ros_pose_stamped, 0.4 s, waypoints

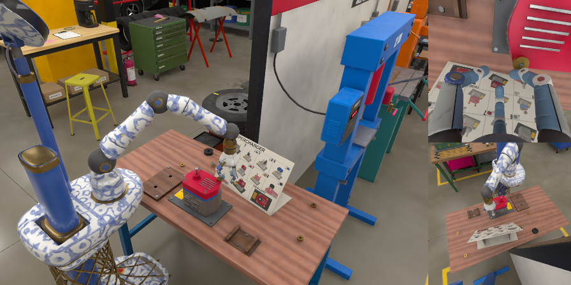R 466 -361 180, 0 0 -100, 40 92 0, 40, tips 0 -29 147, 19 18 146, -25 14 147. Base. Camera -464 -991 1124, 66 51 -55, 61 -79 0
pose: {position: {x: 0.4663, y: -0.3606, z: 0.1801}, orientation: {x: 0.206, y: 0.979, z: 0.000, w: 0.001}}
gripper: {position: 0.0402}
thumb: {thumb_x: 0.0000, thumb_y: -0.0292, thumb_z: 0.1470}
index: {index_x: 0.0195, index_y: 0.0180, index_z: 0.1456}
middle: {middle_x: -0.0247, middle_y: 0.0143, middle_z: 0.1467}
base: {forward: 0.0000, left: 0.0000, turn_left: 0.000}

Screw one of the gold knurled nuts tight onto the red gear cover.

pose: {position: {x: 0.4405, y: -0.3605, z: 0.1786}, orientation: {x: 0.204, y: 0.979, z: 0.000, w: 0.001}}
gripper: {position: 0.0408}
thumb: {thumb_x: 0.0000, thumb_y: -0.0291, thumb_z: 0.1470}
index: {index_x: 0.0234, index_y: 0.0147, index_z: 0.1459}
middle: {middle_x: -0.0250, middle_y: 0.0145, middle_z: 0.1468}
base: {forward: -0.0001, left: 0.0001, turn_left: 0.000}
